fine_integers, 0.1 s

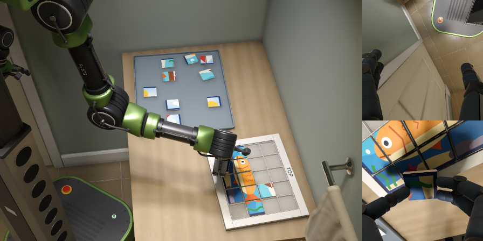R 271 -570 863, 0 1 -100, -95 -30 0, 38, tips 0 -27 129, 12 28 131, -12 27 131. L 156 225 915, 21 1 -98, -98 -5 -21, 126, tips 0 75 145, 12 -74 147, -12 -74 147. Base. Camera -559 -907 2253, 53 31 -79, 51 -86 0
27113,-56951,86291,-25234,18563,140,3781,0,-2743,12872,1151,2751,13056,-1152,2744,13051,15619,22536,91458,-21606,20512,-2155,12610,0,7516,14544,1151,-7408,14654,-1152,-7408,14654,0,0,0

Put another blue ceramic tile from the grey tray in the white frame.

21278,-63469,86027,-18089,25681,29,2305,0,-2238,12674,1152,2280,12911,-1152,2272,12906,15635,22537,91453,-21614,20517,-2148,12610,0,7520,14542,1151,-7410,14652,-1152,-7410,14652,-7,0,0
